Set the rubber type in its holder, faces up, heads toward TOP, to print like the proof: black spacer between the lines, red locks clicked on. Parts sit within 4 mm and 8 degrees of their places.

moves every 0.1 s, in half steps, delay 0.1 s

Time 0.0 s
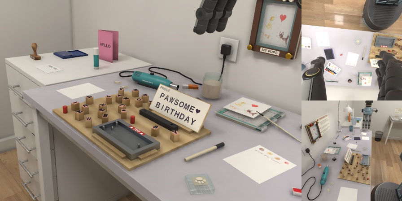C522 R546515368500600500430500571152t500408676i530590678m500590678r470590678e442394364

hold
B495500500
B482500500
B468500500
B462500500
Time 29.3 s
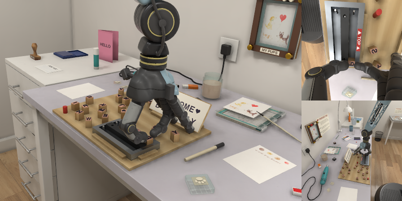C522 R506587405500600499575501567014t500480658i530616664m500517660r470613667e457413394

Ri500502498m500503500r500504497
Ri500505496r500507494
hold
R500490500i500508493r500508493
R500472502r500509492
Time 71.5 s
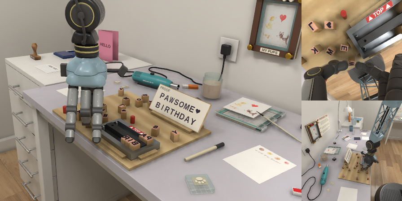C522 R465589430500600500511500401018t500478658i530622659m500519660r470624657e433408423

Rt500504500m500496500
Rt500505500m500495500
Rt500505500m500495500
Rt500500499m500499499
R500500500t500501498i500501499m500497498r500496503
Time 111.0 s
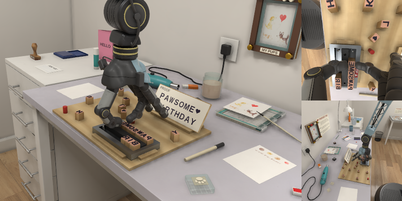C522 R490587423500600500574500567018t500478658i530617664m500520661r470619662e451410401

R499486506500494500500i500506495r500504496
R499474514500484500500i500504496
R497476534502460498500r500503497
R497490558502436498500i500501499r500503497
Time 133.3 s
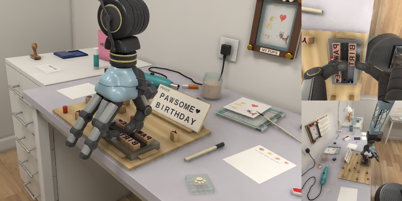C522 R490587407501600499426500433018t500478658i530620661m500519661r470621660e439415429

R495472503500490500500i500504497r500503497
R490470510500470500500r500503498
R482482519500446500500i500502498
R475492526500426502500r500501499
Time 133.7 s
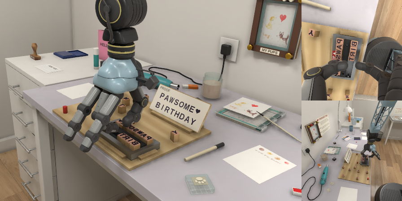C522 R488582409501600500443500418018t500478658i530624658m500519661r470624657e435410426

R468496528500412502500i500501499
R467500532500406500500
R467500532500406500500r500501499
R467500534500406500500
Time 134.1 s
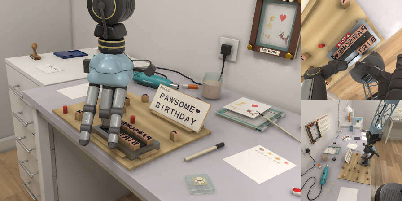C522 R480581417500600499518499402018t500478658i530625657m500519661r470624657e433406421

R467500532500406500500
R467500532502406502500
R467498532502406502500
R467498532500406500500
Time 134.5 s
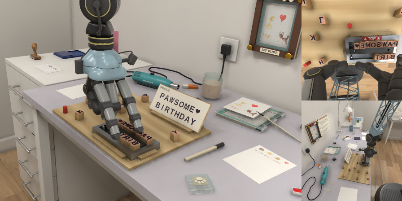C522 R474582423500600499573500431018t500478658i530625657m500519661r470624657e432404416

R467500532500406500500
R467500534502406502500
R467500532502406502500
R467500532502406500500
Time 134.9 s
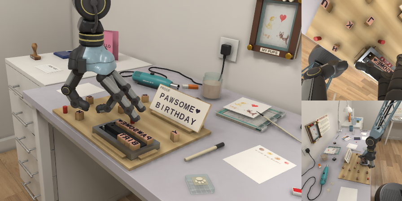C522 R466582431500600499600500506018t500478658i530625657m500519661r470624657e432403414

R467500532500408500500
R470502531500408500500
R470506531500410502500
R473510525502426502500
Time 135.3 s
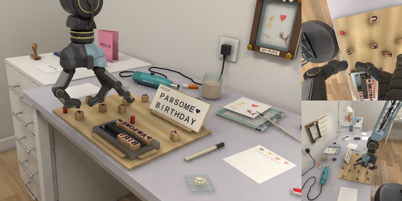C522 R460582438500600499578501563018t500478658i530625657m500519661r470624657e432403414

R480510519502446500500
R489508512500468500500
R495506505500486500500
hold
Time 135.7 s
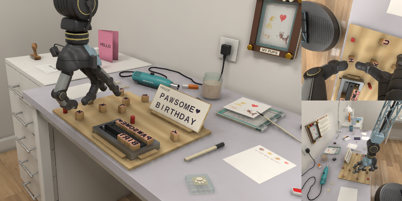C522 R457584441500600499557500582018t500478658i530625657m500519661r470624657e433404416

hold
hold
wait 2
R500502500
R500506500
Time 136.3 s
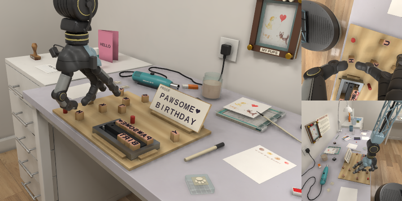C522 R457585441500600500557500582018t500478658i530625657m500519661r470624657e433404415

R500508500
R498510500
R498510500
R500510500
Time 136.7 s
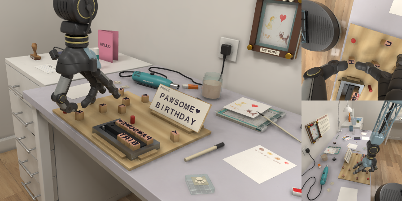C522 R456587441500600500557500582018t500478658i530625657m500519661r470624657e435406417

R502510500
R500510500
R500508500
R500504498
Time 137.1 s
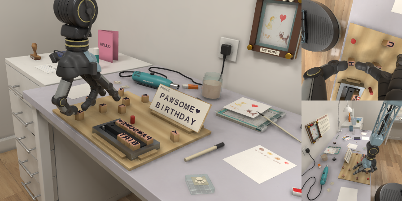C522 R457589441500600500557500582018t500478658i530625657m500519661r470624657e436407419

hold
R500500500
hold
Rt500503500m500497499
Rt500505500m500494499
hold
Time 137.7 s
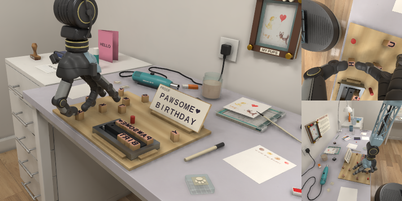C522 R457589441500600500557500582014t500480658i530625657m500517660r470624657e436407419

Rt500504500m500495500
Rt500501499i500499501m500498499r500499501
Ri500494505m500497498r500495505
R500496498t500501498i500493506r500493506
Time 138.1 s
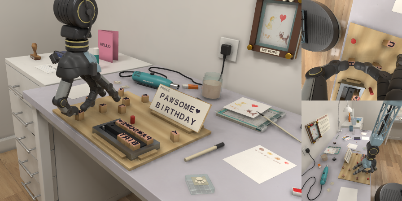C522 R457589441500600500557500582012t500480658i530623658m500516660r470623658e436407419

R505478495i500492506r500493506
R513462486500504500500i500493505
R533452466500508500500i500494505r500496503
R555454446502512500500
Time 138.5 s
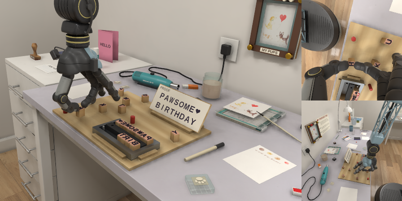C522 R459583438500600500559500581013t500480658i530615665m500516660r470617664e434402411

R573472429502516500500
R581492420500518498500i500501499r500497502
R583502420500518498500
R576504423500516498500
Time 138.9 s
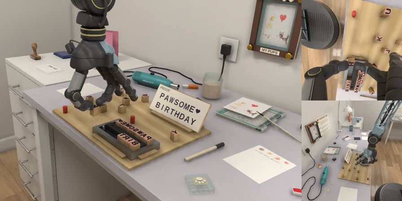C522 R477578421501600501569499572013t500480658i530613666m500516660r470613666e440401396

R561506436500514498500i500499500r500498501
R541508459500510498500
R520506481i500497502
R507504493
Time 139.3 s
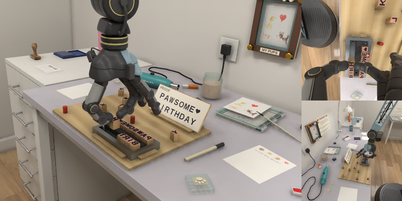C522 R486580411501600501575498566013t500480658i530612666m500516660r470611668e445403389

hold
hold
hold
hold
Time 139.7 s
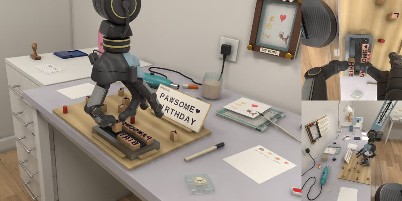C522 R486580410502600501575498567013t500480658i530611668m500516660r470611667e445403390

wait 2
R500502502
R502506502498500502500
R502510502
R500512502
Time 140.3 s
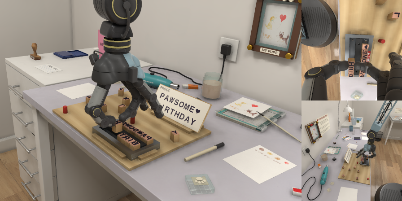C522 R487581411501600500574499567013t500480658i530611668m500516660r470611667e446404391

R498510500
R500510500
R500508500
R502506500
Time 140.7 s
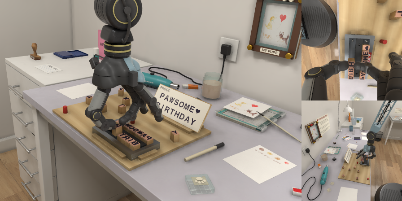C522 R487583411501600500574499567013t500480658i530611668m500516660r470611667e448406392

R502504502
R502506502
R502508500
R502510498
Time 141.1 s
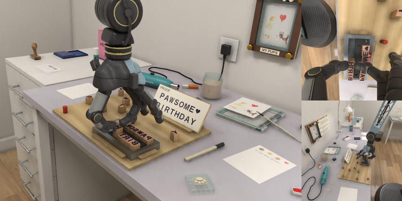C522 R487585411501600500574499567013t500480658i530611668m500516660r470611667e449407393

R501510496
R501510496
R500508498
hold
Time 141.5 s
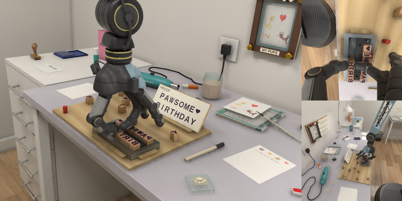C522 R487587410501600500574499567013t500480658i530611668m500516660r470611667e451408393

R500502500
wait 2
Rm500498499
Rt500501500m500499500
Rt500499500m500501500
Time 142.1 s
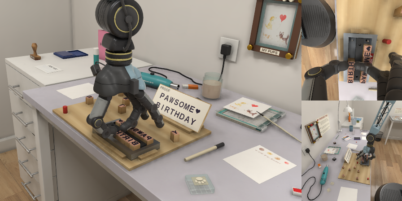C522 R487587410501600500574499567013t500480658i530611668m500516660r470611667e451408393

hold
hold
Rt500498500i500506496m500503500r500506496
Rt500499500i500510493r500510493
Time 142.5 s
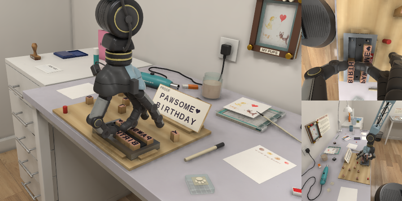C522 R487587410501600500574499567014t500479658i530611668m500517660r470611667e451408393

Ri500510492r500510492
Ri500507494r500507494
R500486502i500504496r500505496
R500468502500498500500i500503497
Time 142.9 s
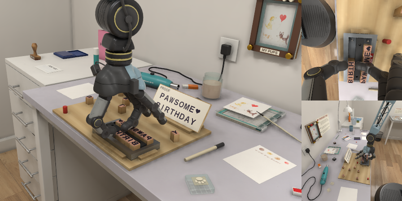C522 R487587410501600500574499567017t500478658i530619662m500519660r470622659e450408393

R501442515500482500500
R506420532500460502500
R512412551500436502500i500507494
R518418567500416500500
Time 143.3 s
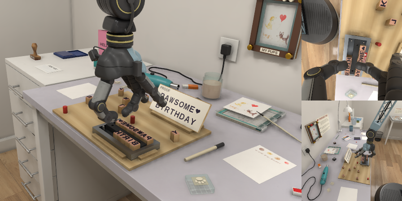C522 R488573415501600500559499581018t500478658i530618663m500519660r470624657e440400387

R518446577500406500500i500505496
R517474579500404502500i500503497e525514487
R519494581500404502500i500501499e542526492
R519498579500404500500e547530497
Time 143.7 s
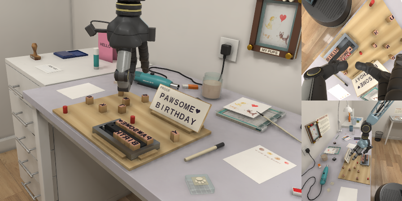C522 R493563434500600500484500599018t500478658i530624657m500519660r470624657e443401384

R517500579500404500500e549532501
R517500579502404500500
R519502579502406500500
R517502579500406500500
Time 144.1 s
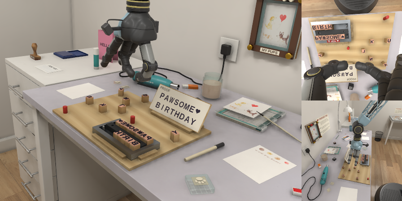C522 R496563449499600500428500569018t500478658i530625657m500519660r470624657e454409385

R517510581500404500500
R517520579502404498500
R516534576502406498500
R516548576502408498500
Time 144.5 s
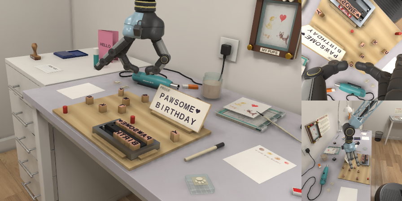C522 R500566466500600499400500504018t500478658i530625657m500519660r470624657e467421388

R514558564500424500500
R510560543500446500500
R503554525502470498500
R500546510
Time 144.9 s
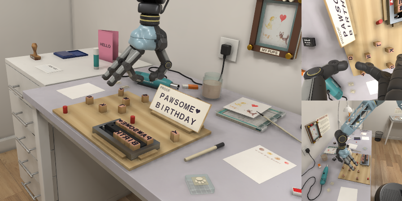C522 R503579478499600499411499454018t500478658i530625657m500519660r470624657e477436394

R500530500
R500516498
R500506500
hold
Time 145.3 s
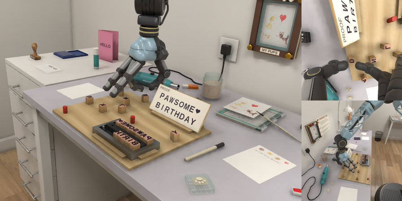C522 R503584479500600499412500453018t500478658i530625657m500519660r470624657e478438396

hold
hold
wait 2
R500504500
R498508500500498500500
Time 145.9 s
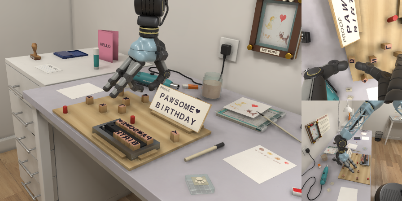C522 R503585479500600500412500453018t500478658i530625657m500519660r470624657e478438396

R498512500
R498510500
R500510500
R500510500
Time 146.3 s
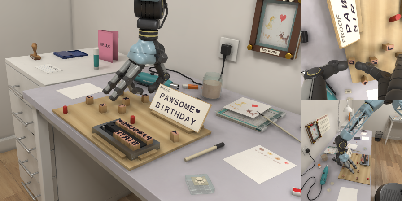C522 R502587479500600500412500452018t500478658i530625657m500519660r470624657e478439397

R500510500
R500508500
hold
R500502498
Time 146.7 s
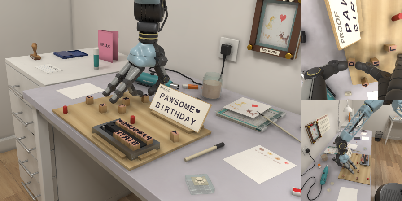C522 R502589479500600500412500452018t500478658i530625657m500519660r470624657e479440397

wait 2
Rt500503500m500497500
Rt500505500m500495500
Rt500505500m500495500
Rt500504500m500495500
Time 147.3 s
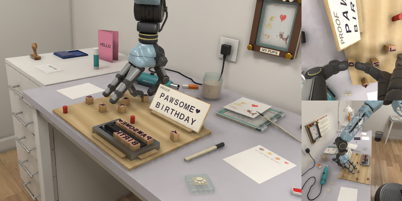C522 R502589478500600500412500452013t500481658i530625657m500517661r470624657e479440397

Rt500500499i500498501m500497498
Rt500501498i500495504m500496497r500496503
R500496500i500493506r500495504e501500494
R498478500500502500500i500494505m500497498r500495504e496490487
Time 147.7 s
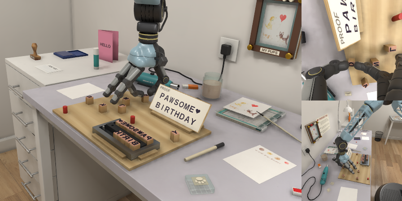C522 R502589478500600500412500452012t500480658i530620661m500516660r470621660e479440397

R498456491500510500500i500492506r500493506
R492428476500530500500r500493506
R488414459500552500500i500495503r500496503
R485420442500572500500i500497502r500501499
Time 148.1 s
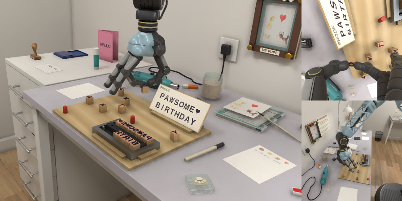C522 R501575474501600500404501473012t500480658i530612666m500516660r470614666e472429391

R481442431500588502500
R480470427500594502500
R480490425500594502500
R480500425500594502500
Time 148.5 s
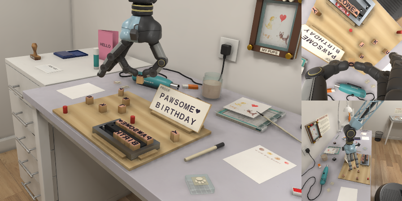C522 R496567456500600501412500548012t500480658i530611667m500516660r470613667e459413387

R480500425500594502500
R480498427500594502500
R480500427500594502500
R480502427500594502500
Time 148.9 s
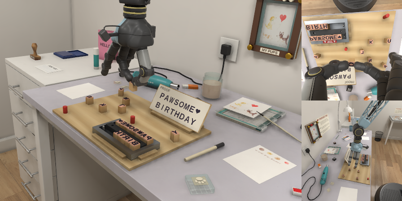C522 R492567442500600501458499591012t500480658i530611668m500516660r470613667e448405387

R480508427498592502500
R480518427498592502500
R480528427500594500500
R480536427500594500500
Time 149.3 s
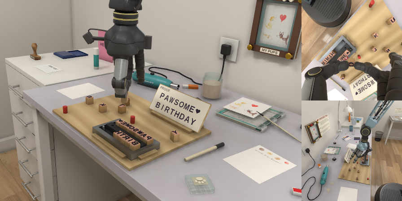C522 R488571426500600501527499596012t500480658i530611668m500516660r470613667e442401388

R482540433500586500500
R486538446498568500500
R489530461498546500500
R493520482498524500500
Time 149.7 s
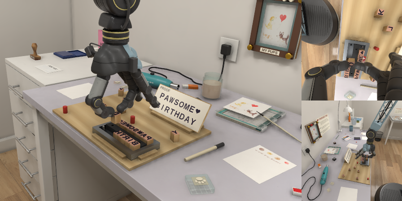C522 R484578414501600501572499569012t500480658i530611668m500516660r470613667e443402392

R499510496
R500504500500500500500
hold
hold
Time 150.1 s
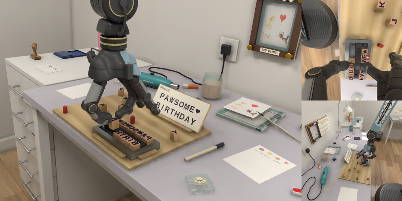C522 R484580413501600501575499566012t500480658i530611668m500516660r470613667e444403392

hold
hold
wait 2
R500504502498500502500
R499508504498498502500
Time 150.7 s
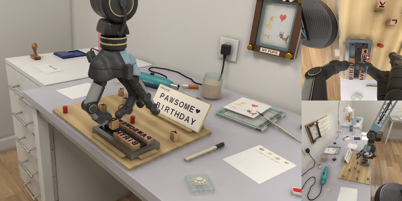C522 R484580413500600500575500567012t500480658i530611668m500516660r470613667e444403393

R499510504
R498510500
R498510500
R500510502
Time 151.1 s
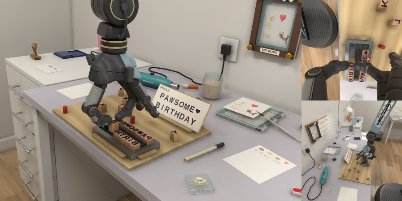C522 R484583414500600499574500567012t500480658i530611668m500516660r470613667e446405395

R500508500
R500506500
R502504502m500498499
R504506503
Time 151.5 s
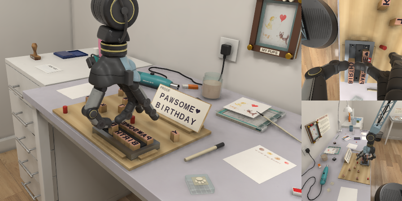C522 R484584414500600499574500567013t500480658i530611668m500516660r470613667e447406395

R502508500
R500510498
R501510496
R501510496
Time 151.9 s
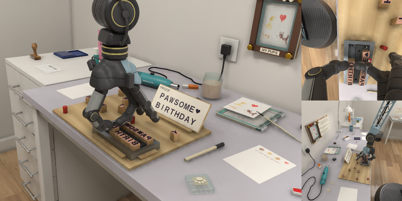C522 R484586414500600499574500567013t500480658i530611668m500516660r470613667e449407396

R500508498
R500504500
R500502500
hold
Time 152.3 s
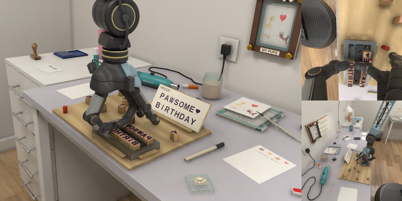C522 R484587414500600499574500567013t500480658i530611668m500516660r470613667e450408396

hold
hold
Rt500501500m500499500r500502499
Rt500499500m500501500r500501500
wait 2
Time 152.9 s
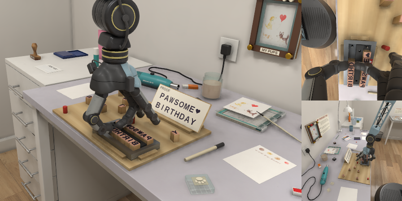C522 R484587414500600499574500567014t500480658i530611668m500517660r470613667e450408396

Rt500498500i500506496m500503500r500505496
Ri500510493r500507495
Ri500510492r500510492
Ri500507494r500506495
R499488504500504500500i500505496r500505495
